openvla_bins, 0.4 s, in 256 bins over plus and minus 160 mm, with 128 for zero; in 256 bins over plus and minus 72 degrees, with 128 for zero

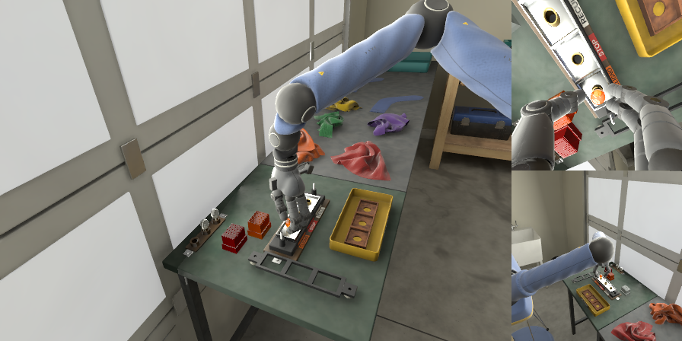R 95 141 908, 10 86 50, 46 40 -79, 35, tips 0 -30 176, 15 27 177, -15 28 178. Base. Camera 1465, -9 -86 -51

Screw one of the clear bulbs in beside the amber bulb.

123 98 111 128 127 127 72 128 128 129 128 127 129 128 128 128 128 128 128
